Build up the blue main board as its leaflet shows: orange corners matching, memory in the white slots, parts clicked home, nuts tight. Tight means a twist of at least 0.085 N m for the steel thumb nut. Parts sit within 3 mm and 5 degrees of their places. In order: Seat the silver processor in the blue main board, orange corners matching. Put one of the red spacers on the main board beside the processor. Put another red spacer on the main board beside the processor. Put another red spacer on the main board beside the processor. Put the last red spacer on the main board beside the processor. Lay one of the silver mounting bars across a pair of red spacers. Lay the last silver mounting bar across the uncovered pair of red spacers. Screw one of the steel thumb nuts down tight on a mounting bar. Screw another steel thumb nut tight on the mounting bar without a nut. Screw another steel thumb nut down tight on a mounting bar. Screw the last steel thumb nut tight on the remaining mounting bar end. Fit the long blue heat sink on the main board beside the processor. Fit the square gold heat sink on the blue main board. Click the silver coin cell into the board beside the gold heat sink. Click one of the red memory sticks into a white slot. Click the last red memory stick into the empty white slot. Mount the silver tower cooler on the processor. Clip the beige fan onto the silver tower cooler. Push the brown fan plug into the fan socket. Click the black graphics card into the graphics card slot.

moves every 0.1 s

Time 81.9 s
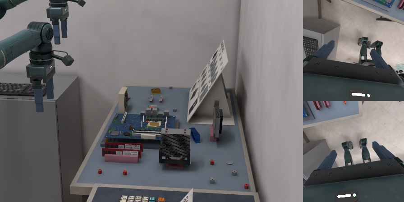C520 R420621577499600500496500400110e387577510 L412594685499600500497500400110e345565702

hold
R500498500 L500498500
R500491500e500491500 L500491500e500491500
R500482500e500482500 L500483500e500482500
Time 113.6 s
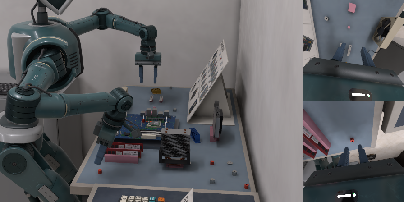C520 R457668578465594503490500400027e415604534 L495650733500600501400500509048e442589785

R499513500
R499517500501500500500
R500517500
R500514500
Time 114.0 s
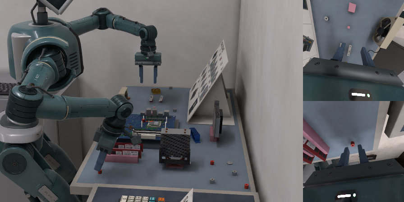C520 R457674578465594504490500401027e417604534 L495650733500600501400500509048e442589785

R500510500
R500505500
hold
hold
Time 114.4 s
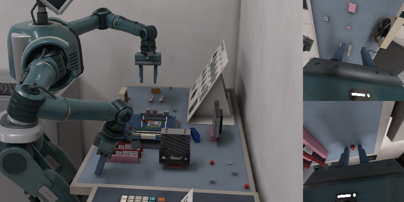C520 R457677578465594504490500400027e418603534 L495650733500600501400500509048e442589785

R500500500500500500473
hold
hold
hold
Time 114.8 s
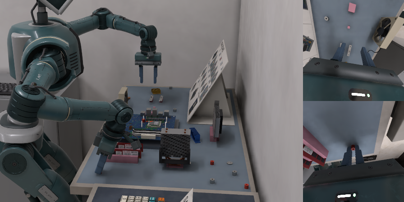C520 R457677578465594504490500400011e418603534 L495650733500600501400500509048e442589785

hold
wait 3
R501492502
R502484506e498505500
R507478517e512502500
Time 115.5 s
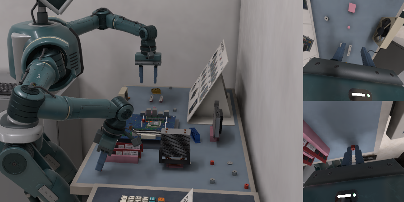C520 R457673579465594504490501401011e417604534 L495650733500600501400500509048e442589785

R512475528
R515473537500500500500
R517473541
R517476543
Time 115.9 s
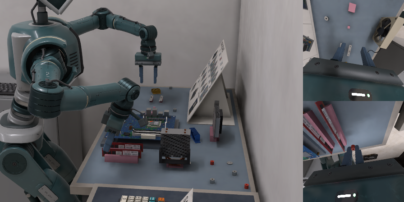C520 R463662593465594503490500400011e433600535 L495650733500600501400500509048e442589785

R518478544
R519482545
R520484547
R520489548e550479531
